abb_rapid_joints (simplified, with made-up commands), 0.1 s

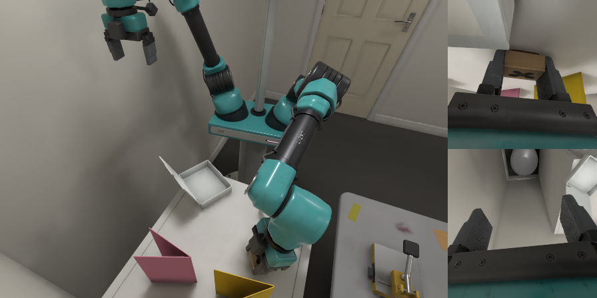R joints -18 12 82 -19 92 18, 528 -287 1311, 0 0 -100, 0 100 0, 94. L joints -10 56 52 -4 63 -52, 829 149 999, 16 -31 -94, 88 48 -1, 43. Camera 1049 134 1550, -69 -22 -69, -30 95 0
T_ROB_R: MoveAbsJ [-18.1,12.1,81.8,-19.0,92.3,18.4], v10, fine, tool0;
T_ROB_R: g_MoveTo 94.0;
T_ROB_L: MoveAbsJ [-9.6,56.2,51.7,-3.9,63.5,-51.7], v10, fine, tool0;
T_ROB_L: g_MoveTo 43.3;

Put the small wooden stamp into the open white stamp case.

T_ROB_L: MoveAbsJ [-9.7,55.9,51.6,-3.9,63.8,-51.7], v20, fine, tool0;
T_ROB_L: g_MoveTo 33.3;
